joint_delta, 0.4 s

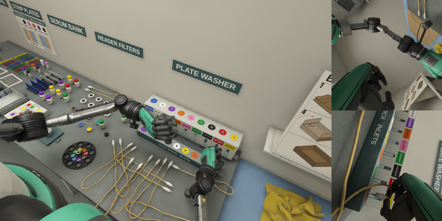R joints 6 46 -25 100 -27 -24 3, 572 -334 85, 74 -55 -37, 63 77 10, 0, tips 19 40 105, 19 51 106, 7 45 63, -10 43 56, -22 42 51. L joints 42 18 -50 91 124 -45 -168, 461 -166 279, 54 -84 9, 84 54 0, 6, tips 17 -32 106, 18 -62 108, 6 -44 74, -10 -40 66, -21 -39 59. Torso joints 353. Base. Camera 77 -306 754, 63 32 -70, 51 -86 7

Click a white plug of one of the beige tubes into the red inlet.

R472456537486426526517500t502517490i504484489m500500500r500500500l501499500 L500500500500500500500499t500500500i500500500m499500500r500500500l500500500 B500500500
